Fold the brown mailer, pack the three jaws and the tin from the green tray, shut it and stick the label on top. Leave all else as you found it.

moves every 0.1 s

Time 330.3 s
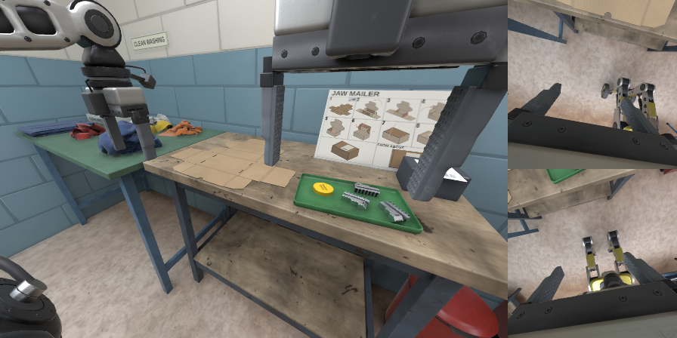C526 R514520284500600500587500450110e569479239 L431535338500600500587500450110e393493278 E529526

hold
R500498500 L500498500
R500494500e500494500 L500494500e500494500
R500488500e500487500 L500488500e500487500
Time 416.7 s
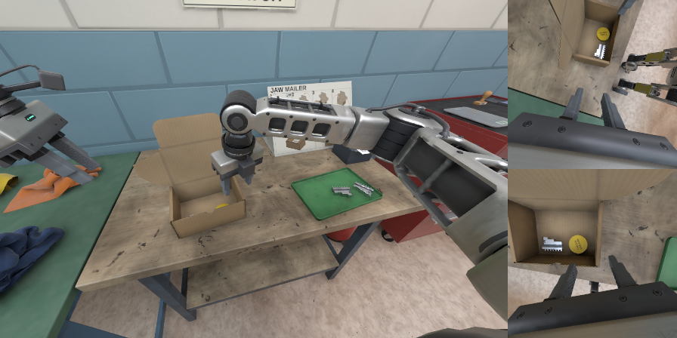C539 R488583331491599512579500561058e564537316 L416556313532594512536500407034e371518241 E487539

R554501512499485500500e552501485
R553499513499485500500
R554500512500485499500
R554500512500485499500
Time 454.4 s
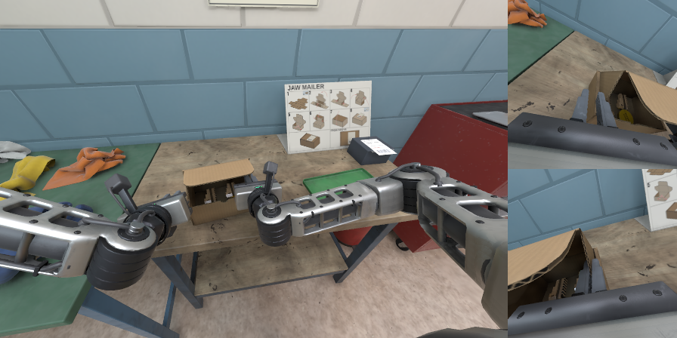C539 R492586346475527593597506524002e576561307 L444582323487549586595482525016e388520270 E487539

L480486509488508487500e461485445
L483486512488508487500
L487487513487508487500e482491463
L494487515487508486500e491494477
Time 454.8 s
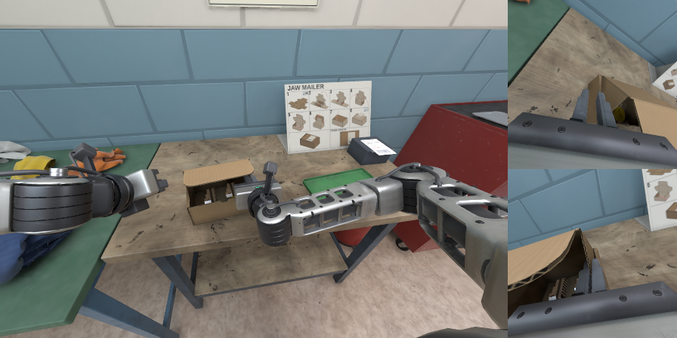C539 R492586346475527593597506524002e576561307 L437576327507565576593469519016e376515250 E487539

L500488518488508486485e498491490
L506490520488508487500e505488503
L510491521487508487500
L514493520487508487500
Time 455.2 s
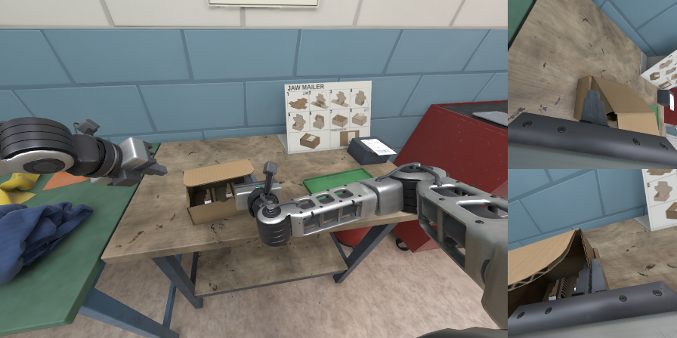C539 R491586346475527593597506524002e575561307 L439571335528574561587454516000e377511250 E487539

L517495518488508486500
L520499515488508486500
L522501513488508487500
L524502511487508487500
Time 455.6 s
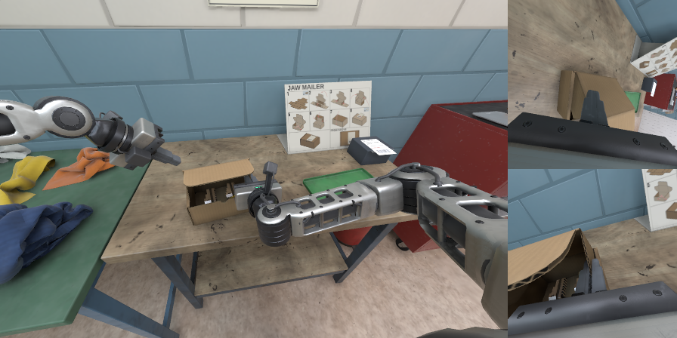C539 R492586346475527593597506524002e576561307 L447570342549576543579440516000e381516259 E487539

L525503511487508486500
L525503511488508486500
L524504509489508487500
L520508501493505492500
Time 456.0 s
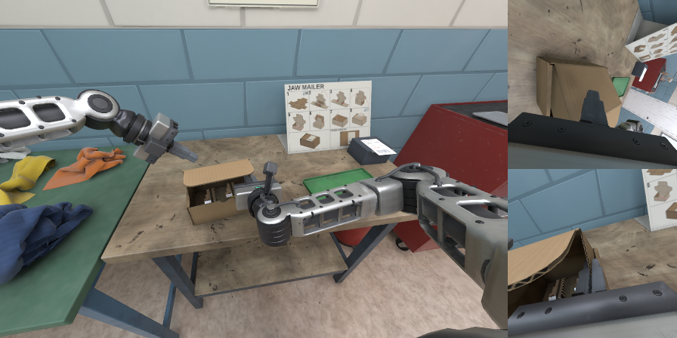C539 R492586346475527593597506524002e575561307 L456570346565571525569430519000e387525270 E487539

R500504501498499499514 L515513493
R500504499 L508509492e499498499
R502502495 L502504497
R509495482498499498500
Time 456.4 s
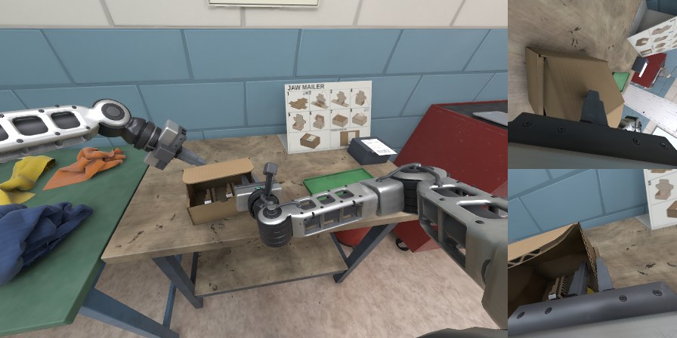C539 R492587345475528593597505525016e576561307 L461574344569569520566428520000e388526271 E487539

R516490471498497497500e515493496
R519491479496493494500
R519494495494489490500
R518495506493487488500
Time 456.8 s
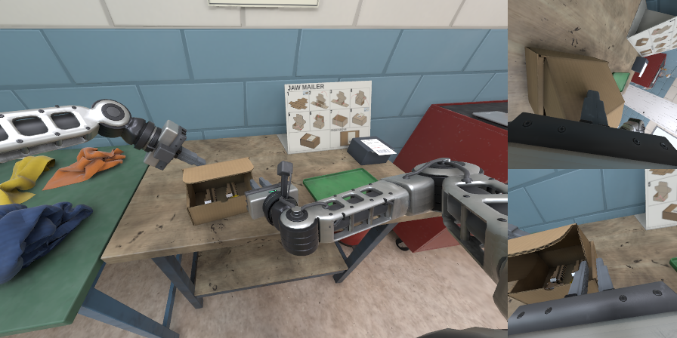C539 R498584337470534589595500532016e586555304 L461574344569569520566428520000e388526271 E487539

R517494510493486488500
R515491513493486488500
R512489514493486488500
R510488515493486488500
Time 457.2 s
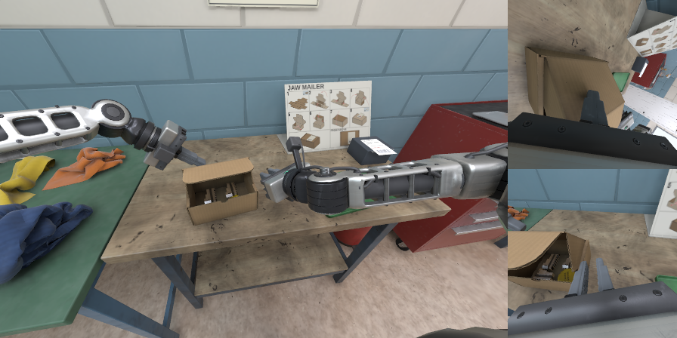C539 R505580342459550576584487553016e599542298 L461574344569569520566428520000e388526271 E487539

R509488515493487489500
R507486512492487489500
R504485508492486488500
R501484502493486488500e498476501
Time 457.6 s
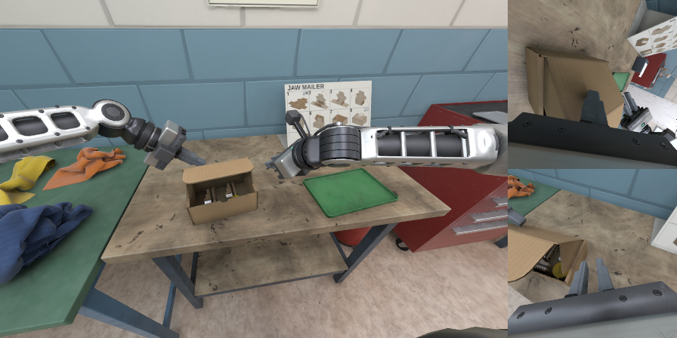C539 R508574347455565561569481570016e602532295 L461574344569569520566428520000e388526271 E487539

R499484497493486488500
R497482494493486488500
R495481491493486488500
R494481490493486488500
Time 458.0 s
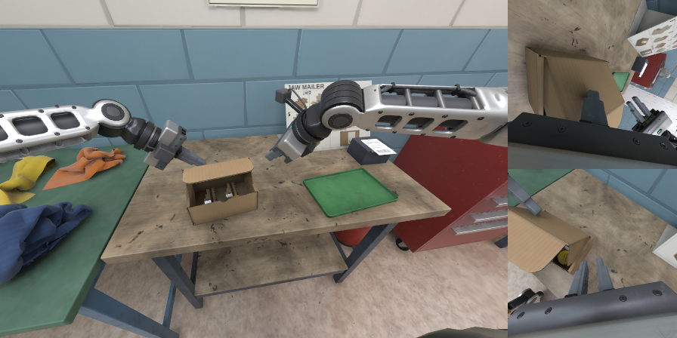C539 R507566345457578545549478584016e599523297 L461574344569569520566428520000e388526271 E487539

R494482490492486488540
R492484490492486488540
R491487490493486488540
R488492490493486489540
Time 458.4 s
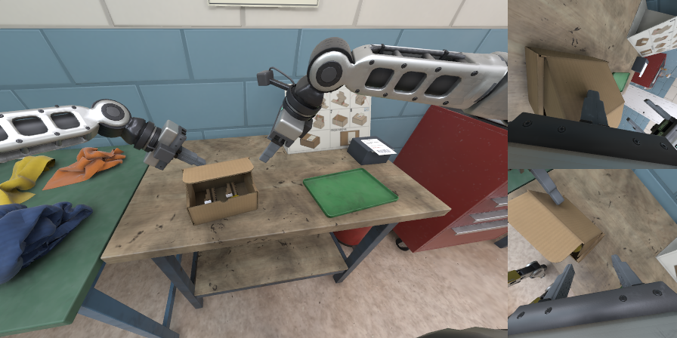C539 R504559341464589528527482594071e592517302 L461574344569569520566428520000e388526271 E487539

R485497491493486489537
R482501492493486488500
R480504493493486488500
R480506493493487488500e464491513
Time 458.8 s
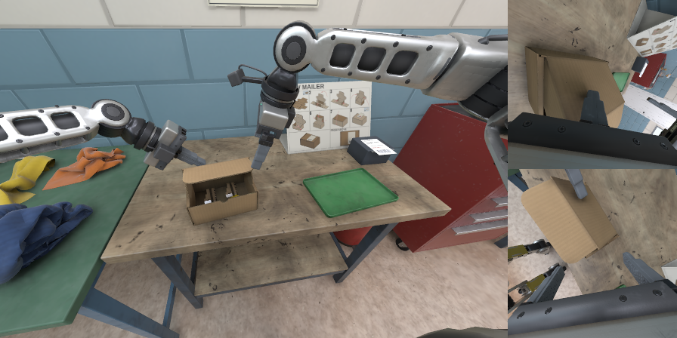C539 R497559338476596511504489599108e578513309 L461574344569569520566428520000e388526271 E487539

R480506492494487488500
R480506492494486489500
R479507492493486489500
R479506493493487489500
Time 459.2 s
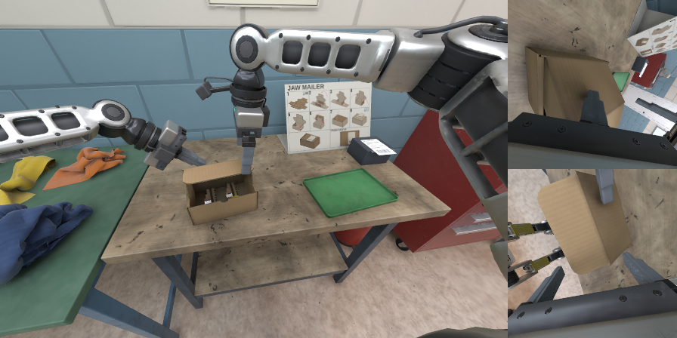C539 R488562334491600498483501599108e562511313 L461574344569569520566428520000e388526271 E487539

R480507493494487489500
R484515494496492493500
R489522496
R494518499
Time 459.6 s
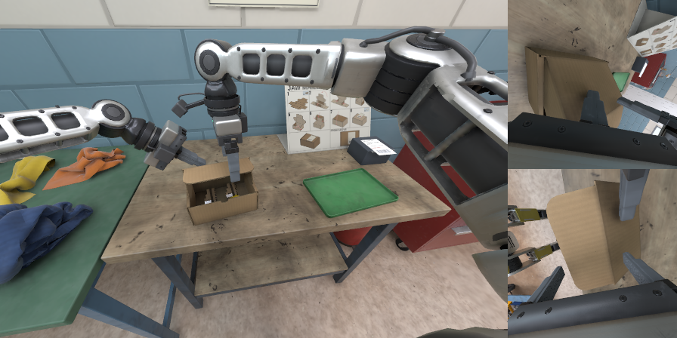C539 R481567332503600491472509596108e549514315 L461574344569569520566428520000e388526271 E487539

R497510500
hold
R500501500
hold
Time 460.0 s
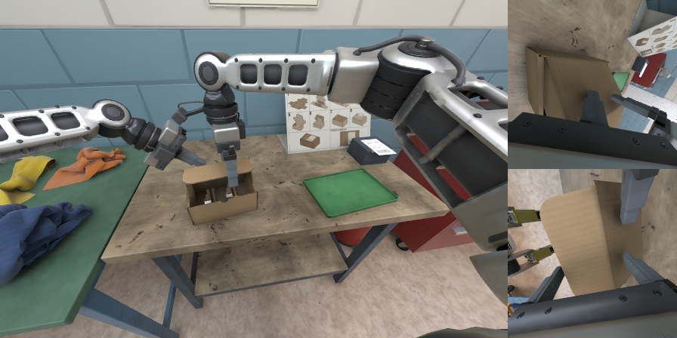C539 R480570332502600491472509596108e548515315 L461574344569569520566428520000e388526271 E487539

hold
R501496500500499500500 L500500500
R501493502
R499495507e496495499 L501499499500499500500
R497501510
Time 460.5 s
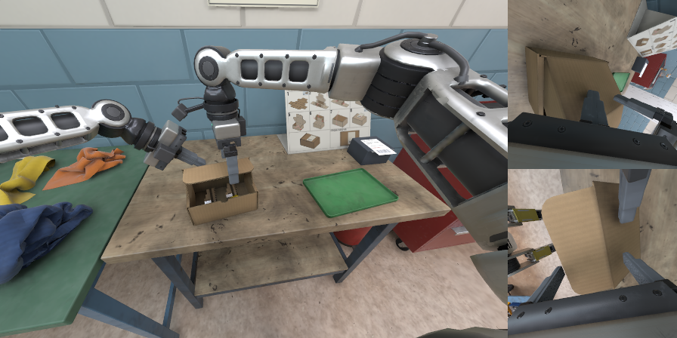C539 R481568333502600491471509595108e548514315 L461574344569569521566428520000e388526271 E487539

R497506507502500500500
R499509502503500501500 L501500499
R500513501505500502500
R500517502506500502500 L501501498
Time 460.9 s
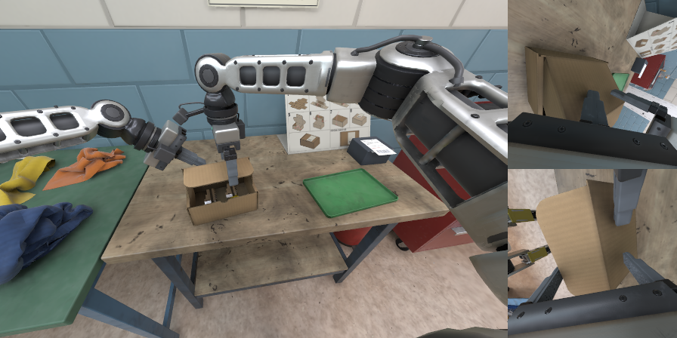C539 R480572334501600495471505595108e548515315 L461574344569569522566428520000e388526270 E487539

R499518503508500503500
R498517505510500503500 L501502498
R498516507510500503500 L501502498
R497515509509500503500 L501502498
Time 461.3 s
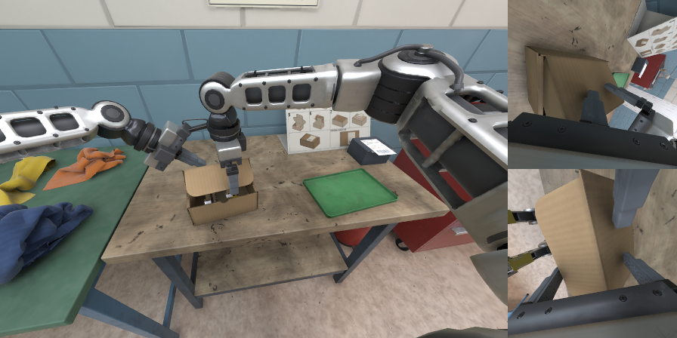C539 R479579336498600507470492595108e551517316 L461574344569569521566428520000e388526270 E487539

R497515512506500502500
R496515514503500501500
R495513516502501500500e492506501 L501501499
R495510517502500500500e492502500
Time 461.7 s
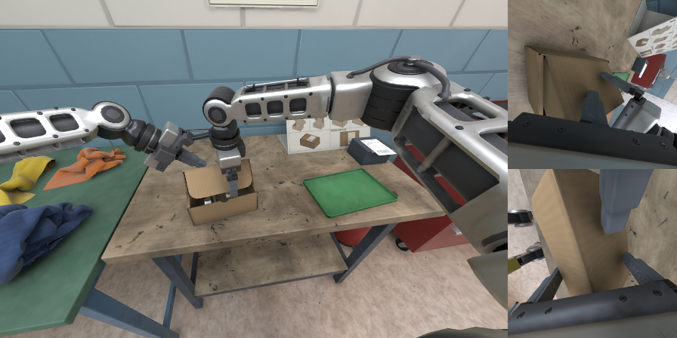C539 R478585341496599513471486595108e549520317 L462574343569569521566428520000e387526270 E487539

R495509516e491506501 L501502498
R496509514500500500500e492507501 L502502496
R498506508499500500500 L502504494
L503504492
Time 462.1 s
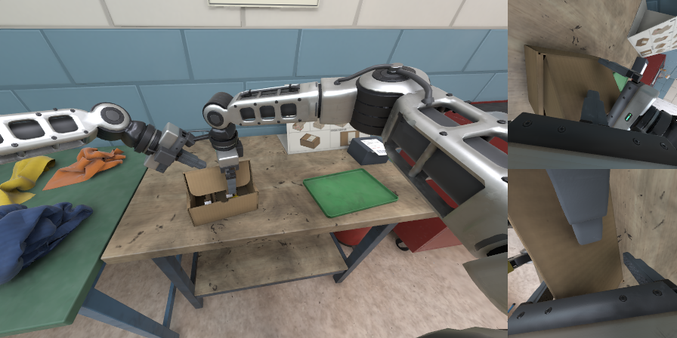C539 R476589347496599513471486595108e546522317 L462575342569569522566428520000e387526269 E487539

R500499498 L503506490
R501497495 L504507489
R502496493 L504508490
R502497493 L504508490
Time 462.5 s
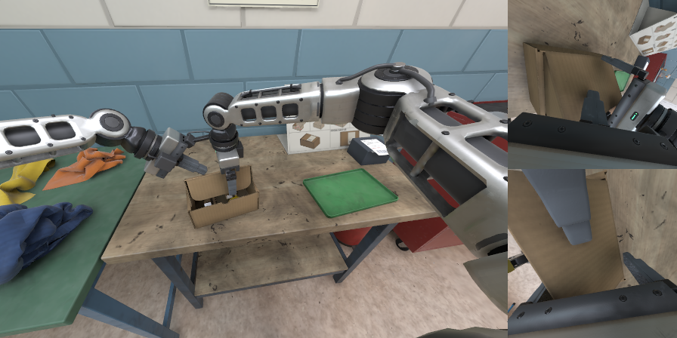C539 R477589345496599513471486595108e547522317 L463576340569569522566428520000e386526268 E487539

R502498493 L503509491
R502498493 L503509491
R503496490 L503510490
R504491488501500500500 L503512490
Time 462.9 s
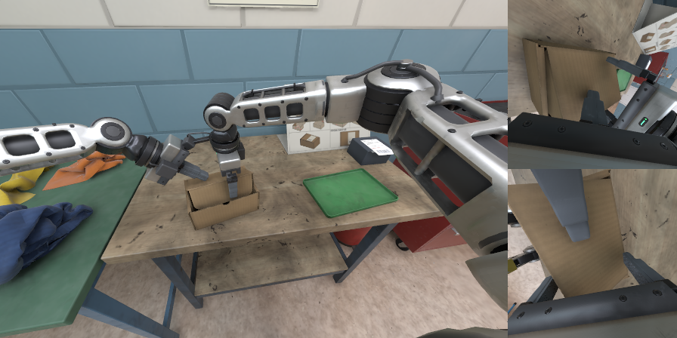C539 R478587342496599513471486595108e549521317 L464580336569569522566428520000e384527267 E487539

R504477491507501502500 L504514489
R506465496514500505500 L503515490
R517468502517500506500 L503514491
R530479507518500505500e539484490 L502515493
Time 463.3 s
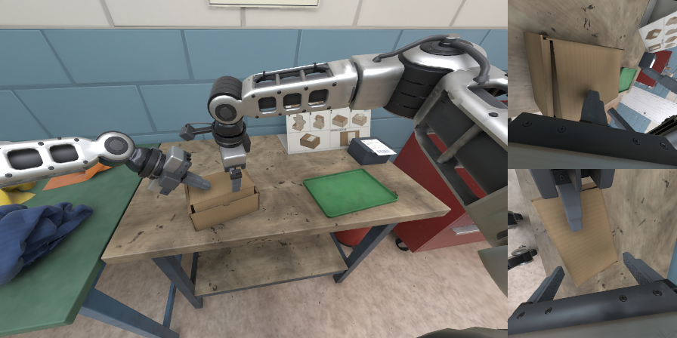C539 R480577339491596527472471592108e558514314 L465585333569569521566428520000e384529266 E487539

R539487511518500505500e547490487 L502516495
R542490512517500506460e550498485 L501515496
R542492512516500505460e550503483 L501512497
R538494512515500504460 L501509498
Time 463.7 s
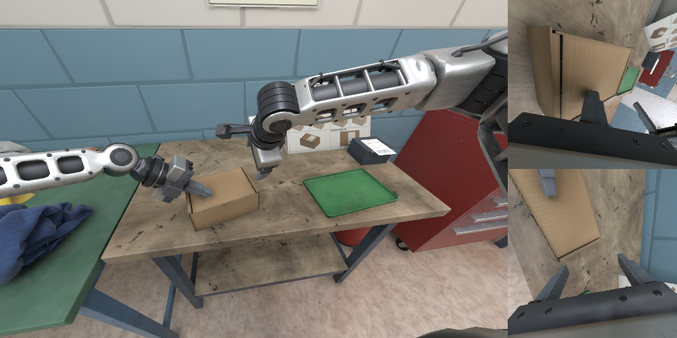C539 R497571344484585551475447581090e578512308 L465590331569569521566428520000e383532266 E487539

R525496508510500503460 L500506499
R512498504505500502464
hold
hold
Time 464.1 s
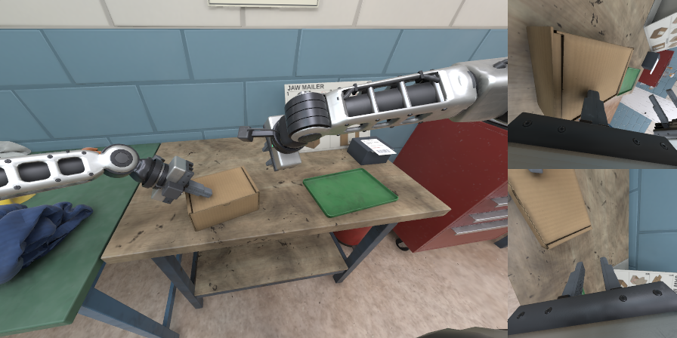C539 R506569347481576562478435573030e587514304 L465590331569569522566427520000e383532266 E487539

hold
hold
R516501505506505499500 L499489498501500503500e500485499
R533502509512510499500 L497474497503501505500e498474495
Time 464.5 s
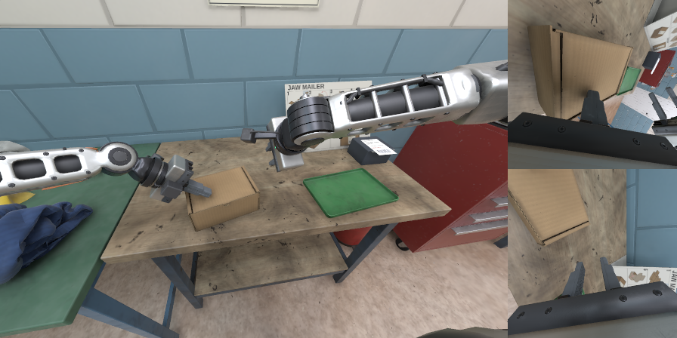C539 R510570348485573567480432570030e588514304 L465587330568570522568429519000e384530266 E487539

R540502509515512500500 L494470498508501508500
R539502509515513501500 L492479497511501511500
R538502510515513500500 L491485498512502512500
R539502510515512500500e514512490 L490486498512502513500
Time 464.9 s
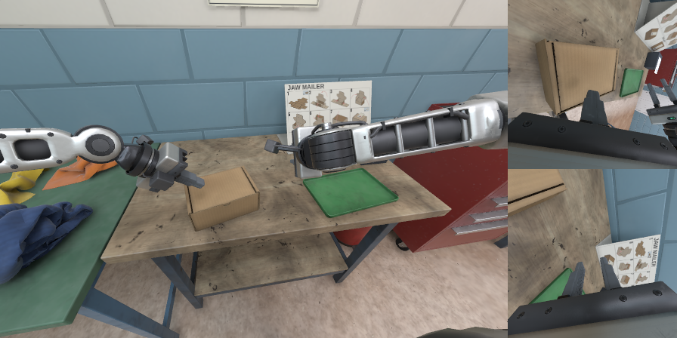C539 R525570351496559581491419558030e596520299 L462579330559575531577436508000e382518262 E487539

R539502509515512500500 L489488499513502513500
R539502509516512500500 L488490501513502513500
R539503510516513499500 L487493504512502513500
R539503510515512499500 L487494506512502513500
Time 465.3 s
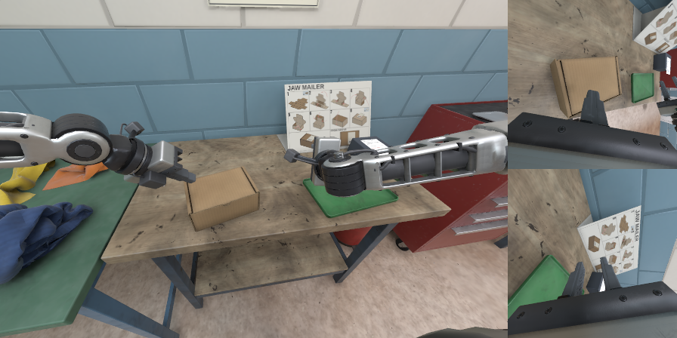C539 R543572356514536592500407537030e602526295 L456575330543578546589454494000e383509259 E487539

R540502510513510500500e515517485 L487495506512502513500e499495495
R543502511511508500500e521517478 L486496507513501513500
R547502512507503500500e529515462 L485497507513501513500e500499498
R551502513503497500500 L486496508513502513500e499498497
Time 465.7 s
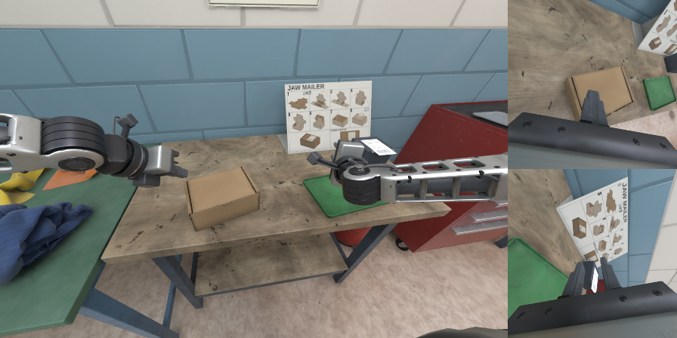C539 R560573360522524594503403524030e611533285 L451573333532575558595471486000e383507257 E487539

R554503512500494500500 L486496507513502513500e498501497
R553503513500494500500 L486496507513502512500
R553503513500494500500 L486496508513502512500
R552503513500494500500 L487497507512501512500
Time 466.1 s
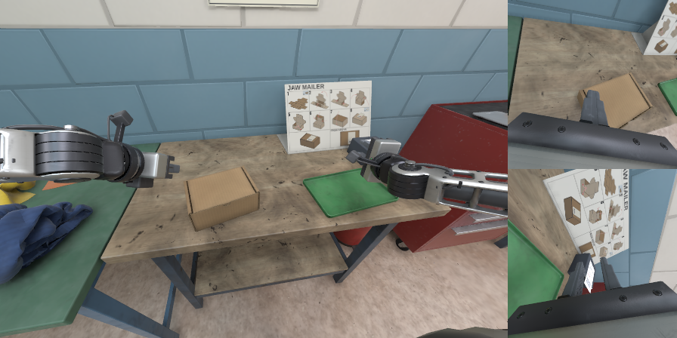C539 R586574366513524596501403524030e621536263 L445571337519567572598495479000e381508256 E487539

R553503513500494500500 L492497504507500508500
R552503513500494500500
R552503513500494500500 L500500501
R550503512500494500500
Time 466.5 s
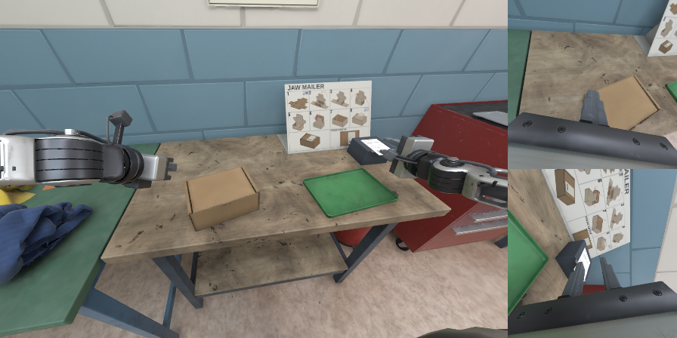C539 R608575371505524597498403524030e623537253 L443571337516565575598500479000e381509256 E487539

R542502510500495500500
R532502508500497500500
R527501507500497500500
R521502505
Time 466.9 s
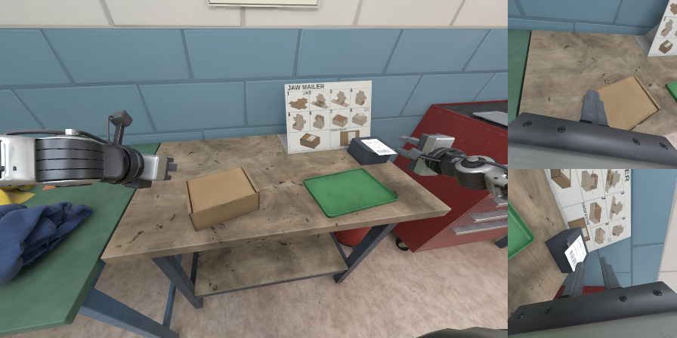C539 R622576374500524597497403524030e623540252 L443571337516565575598500479000e381509256 E487539

R514502503
R506500502500499500500
hold
R500500500500500500500
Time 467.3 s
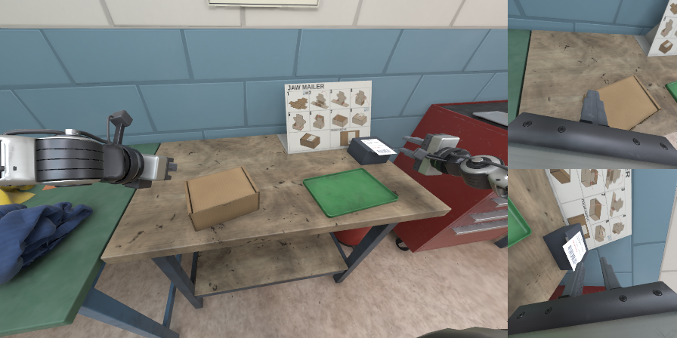C539 R625576375499524597497403524030e622544252 L443571337516565575598500479000e381509256 E487539

hold
hold
hold
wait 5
Re500496502
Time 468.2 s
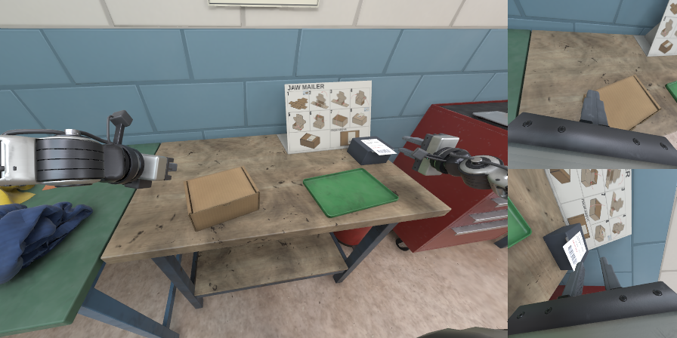C539 R625576375499524597497403524030e622544252 L443571337516565575598500479000e381509256 E487539

hold
Re501492503
hold
hold
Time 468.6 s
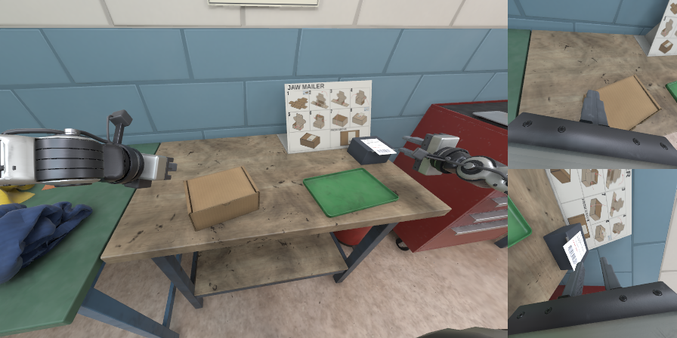C539 R625576375499524597497403524030e622541253 L443571337516565575598500479000e381509256 E487539

Re500493503
hold
Re501490503
hold
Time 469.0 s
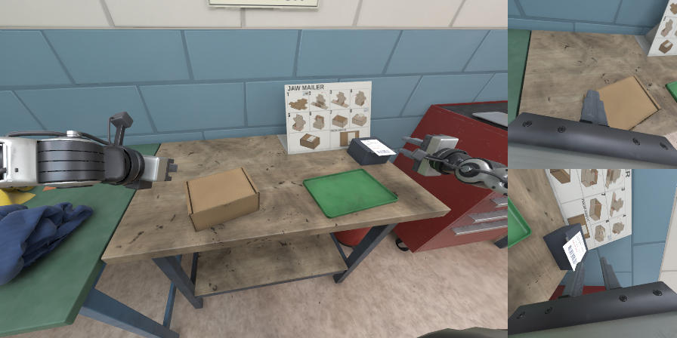C539 R625576375499524597497403524030e622539253 L443571337516565575598500479000e381509256 E487539

Re500491504 Le501500500
hold
Re500492504 Le500500500
hold
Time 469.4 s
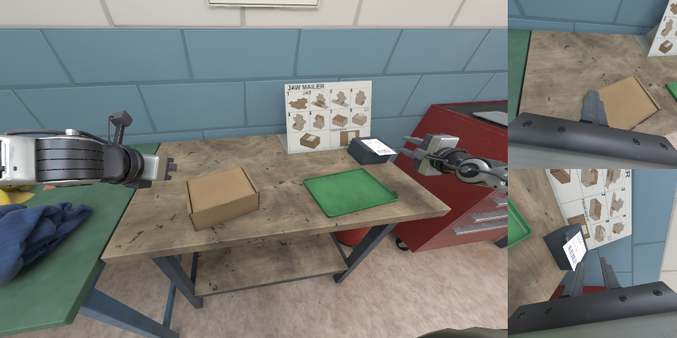C539 R625576375499524597497403524030e622535255 L443571337516565575598500479000e381509256 E487539

R500501500e500494503
Re500494503 Le500499500
hold
Re500496502 Le500500499
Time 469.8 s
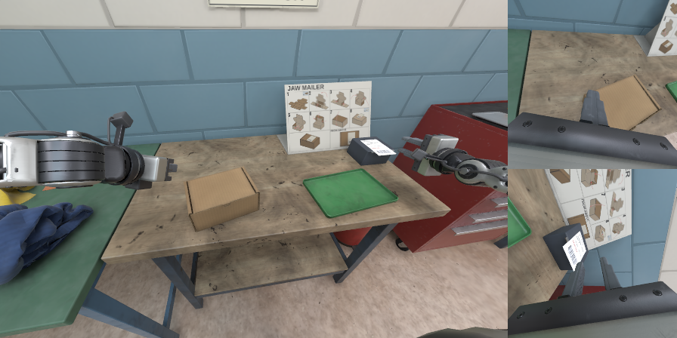C539 R625577375499524597497403524030e622534256 L443571337516565575598500479000e381509256 E487539

L500499500
Re499494503 Le500501500
R500501500
R502517502500499500500
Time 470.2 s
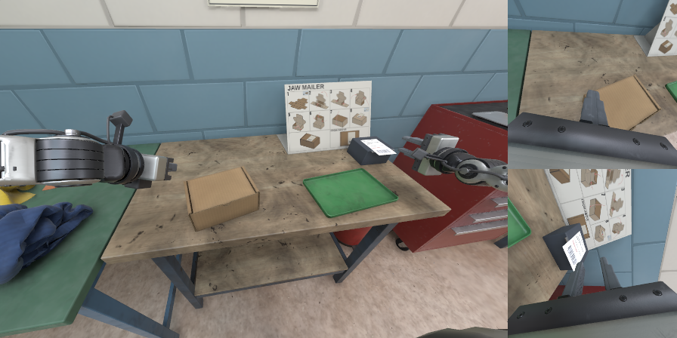C539 R625576375499524597497403524030e622531257 L443571337516565575598500479000e381509256 E487539

R504534505500498500500
R503541505500498500500
R501534505500499500500
R500520512
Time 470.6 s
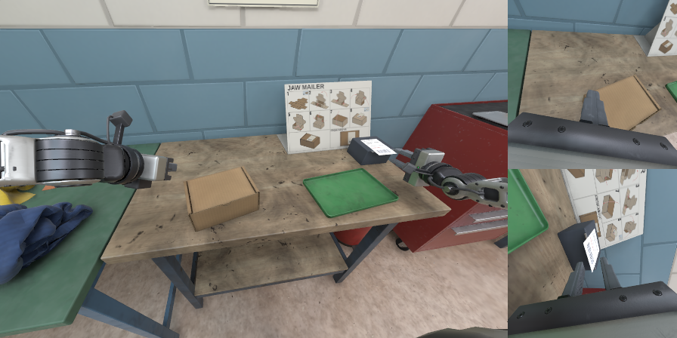C539 R625589376497524597497403524030e620537264 L443571337516565575598500479000e381509256 E487539

R499509521
R499503526
R499501525
R500499516
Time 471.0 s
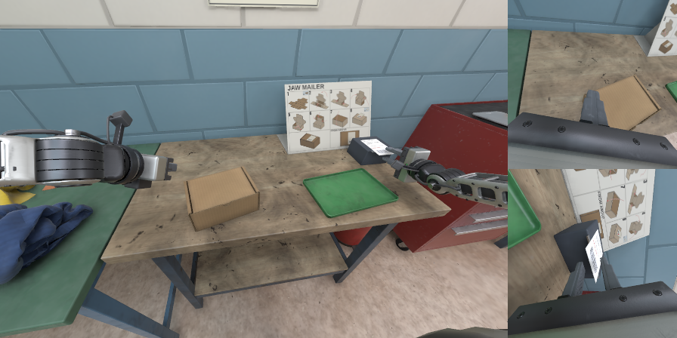C539 R625593385497524597497403524030e617542273 L443571337516565575598500479000e381509256 E487539

R500499506
hold
R500500500500500500470
hold
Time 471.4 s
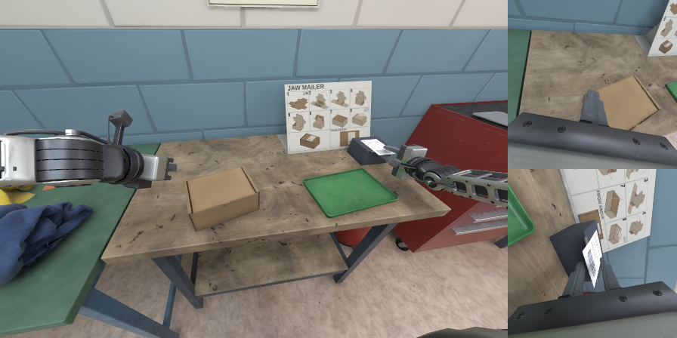C539 R625593388497524597497403524015e616543274 L443571337516565575598500479000e381509256 E487539

hold
hold
hold
hold
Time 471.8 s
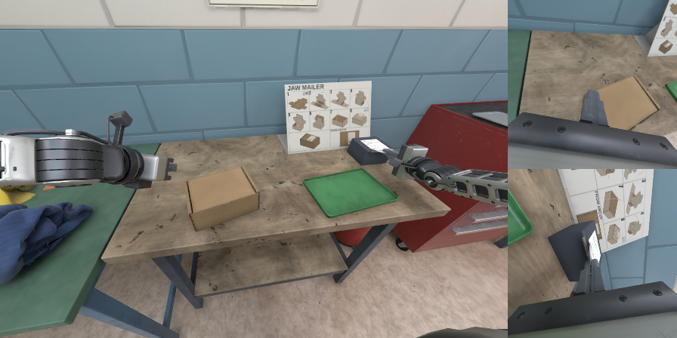C539 R625592388497523597497403523000e616543274 L443571337516565575598500479000e381509256 E487539

R500481501499499500500
R499459500499498499500
R494445497500497499500
R488451494500497500500
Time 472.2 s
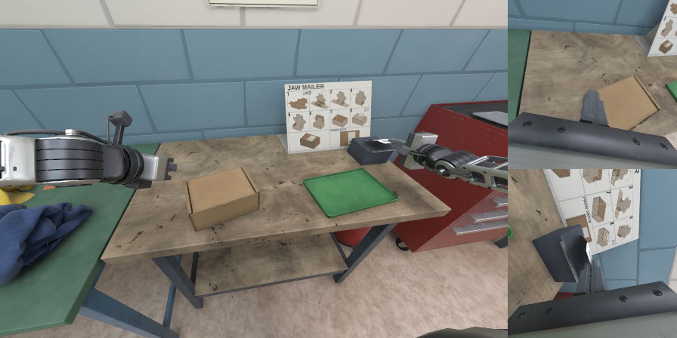C539 R624579388494524597496403524000e619537269 L443571337516565575598500479000e381509256 E487539

R486470494
R485489495500499500500
R484499494500499500500
R484500494
